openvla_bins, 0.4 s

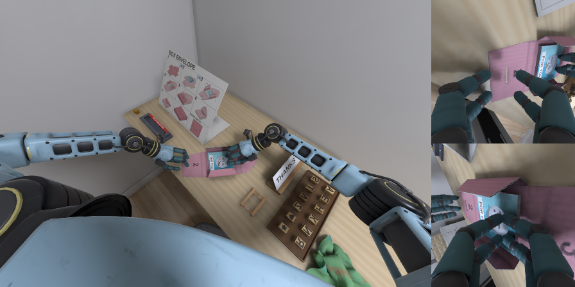R 63 69 636, -69 47 55, 72 33 62, 0, tips 18 -7 131, 19 5 131, -19 5 131, -19 -7 131. L -144 82 617, 54 43 72, 83 -38 -40, 34, tips 19 25 131, 19 -25 131, -19 -25 131, -19 25 131. Base. Camera 586, 0 -57 -82

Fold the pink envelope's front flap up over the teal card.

128 131 130 128 128 128 0 128 128 128 128 129 127 128 128 128 128 128 128 136 130 131 128 128 128 79 128 128 128 128 128 128 128 128 128 128 128 128 128 128 128
